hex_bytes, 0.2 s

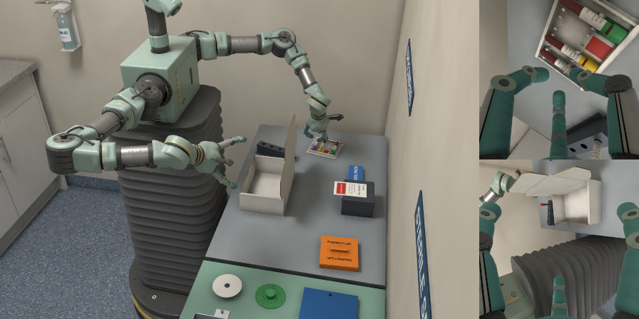R -71 852 1200, 52 57 63, -61 77 -19, 142, tips 0 -82 147, 71 41 147, -71 41 147. L 284 1119 1737, 7 91 41, 52 32 -79, 30, tips 0 23 146, 20 -12 146, -19 -11 146. Base. Camera 1191, -2 58 82, 100 4 0

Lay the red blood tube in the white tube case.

80080080080080080000080080080080080080080080080086B8497C464A88A68ACA4800800800800800800800800800800800800
